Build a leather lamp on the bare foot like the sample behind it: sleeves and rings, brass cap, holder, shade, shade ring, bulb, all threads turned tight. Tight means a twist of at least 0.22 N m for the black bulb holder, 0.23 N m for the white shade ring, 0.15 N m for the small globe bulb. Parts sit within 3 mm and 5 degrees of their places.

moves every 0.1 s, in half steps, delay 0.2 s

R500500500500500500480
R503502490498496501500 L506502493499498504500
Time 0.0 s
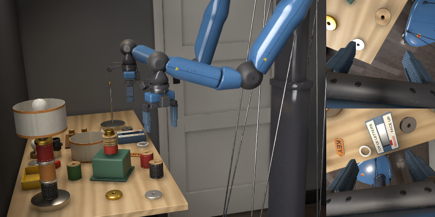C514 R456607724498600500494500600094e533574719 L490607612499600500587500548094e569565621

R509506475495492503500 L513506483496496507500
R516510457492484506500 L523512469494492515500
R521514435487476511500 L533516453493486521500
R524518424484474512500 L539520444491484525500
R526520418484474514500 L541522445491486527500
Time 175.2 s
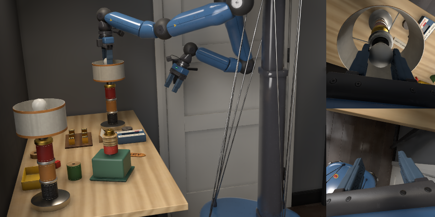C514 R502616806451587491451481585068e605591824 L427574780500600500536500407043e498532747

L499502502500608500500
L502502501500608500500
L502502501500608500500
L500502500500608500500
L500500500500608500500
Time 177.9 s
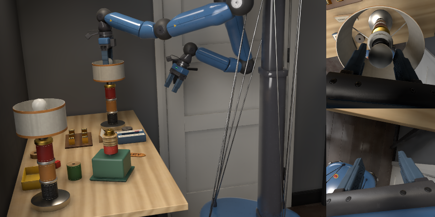C514 R502616806451587491451481585068e605591824 L427575780500600500520500598054e498532747

hold
hold
L500500500500458500500
L500498500500414500500
L500498500500400500500
L500498500500400500500
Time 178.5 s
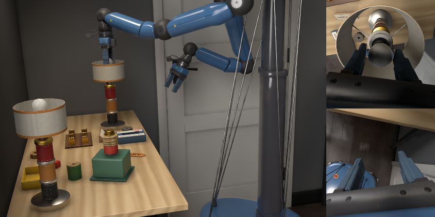C514 R502616806451587491451481585068e605591824 L427575780500600500497500600054e498532747

L502498501500400500500
L502498501500400500500
L500500500500400500500
L500500500500400500500
L500500500500400500500
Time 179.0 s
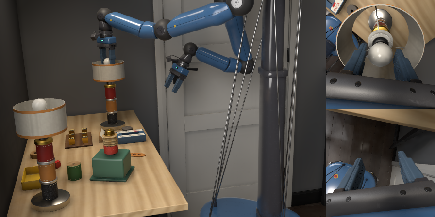C514 R502616806451587491451481585068e605591824 L427574780500600500422500562054e498533747

L500500500500400500500
L502500501500400500500
L502498499501400498500
L501498498501400498500
L500498500500400500500
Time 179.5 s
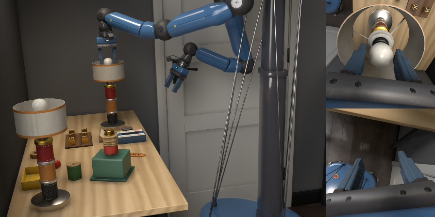C514 R502616806451587491451481585068e605591824 L427575780500600500404500471054e498533747

L500500500500400500500
L500500500500400500500
L500500500500400500500
L500500500500400500500
L500500500500400500500
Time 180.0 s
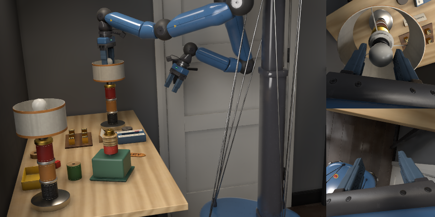C514 R502616806451587491451481585068e605591824 L427575780500600500469500405054e498533747

L500498500500400500500
L502498501500400500500
L502500501500406500500
L500500500500442500500
hold
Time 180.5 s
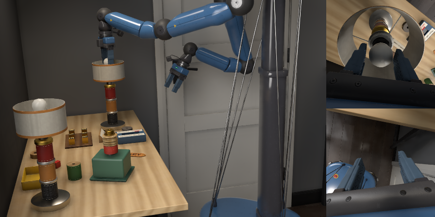C514 R502616806451587491451481585068e605591824 L427574780500600500561500421054e498532747

L500498500500498500500
L500500500500500500497
hold
hold
hold
L502498499500500500497
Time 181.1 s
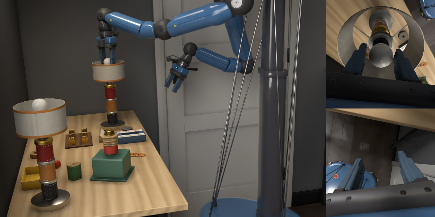C514 R502616806451587491451481585068e605591824 L427575780500600500579500439054e498532748

hold
L500500500500500500497
hold
L500500500500500500497
hold
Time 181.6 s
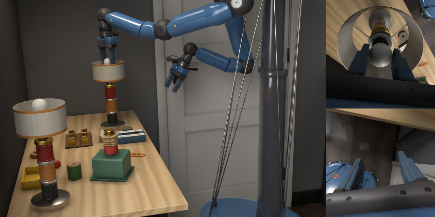C514 R502616806451587491451481585068e605591824 L427575780500600500579500439045e498532747

L500500500500500500497
hold
L500500500500508500497
L500500500500546500500
L500500500500586500500
L500500500500602500500
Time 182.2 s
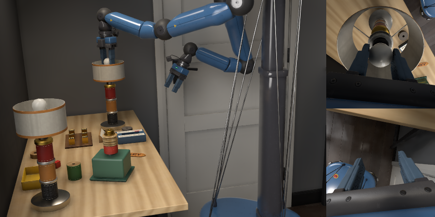C514 R502616806451587491451481585068e605591824 L427575780500600500574500433043e498532747

L500500500500606500500
L500500500500608500500
L500500500500606500500
L500500500500606500500
L500500500500606500500
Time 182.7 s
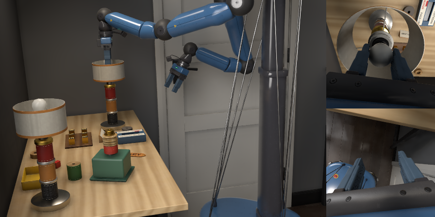C514 R502616806451587491451481585068e605591824 L427575780500600500495500400043e498533747

L499500502500606500500
L499500502500606500500
L499500502500608500500
L499500502500608500500
L499500502500606500500
